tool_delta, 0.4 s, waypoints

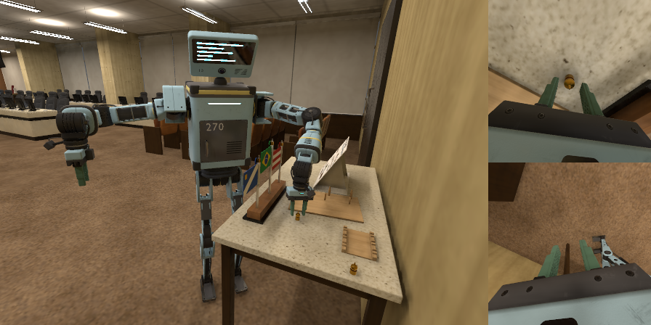R -579 330 780, 0 100 0, -36 0 93, 38. L 254 533 926, 0 100 0, -100 0 -6, 42. Base. Camera 568, 1 31 95, 100 -2 0

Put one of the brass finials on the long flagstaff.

R500500500 L500500511500500500496 B500500500
